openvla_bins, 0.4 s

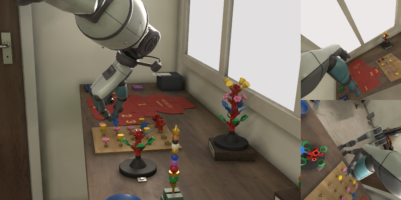R -113 43 1110, 4 75 66, -90 31 -29, 0, tips 22 49 152, 25 67 154, 9 55 79. L -210 -464 1348, -2 96 27, -97 4 -23, 119, tips 22 14 152, 30 -130 154, 6 -130 154. Camera 463, 2 -96 -27

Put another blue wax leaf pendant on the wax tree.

134 126 111 133 185 127 0 128 128 128 128 128 128 128 128 128 128 128 128 128 128 128 255 128 128 128 128 128 128 128 128 128
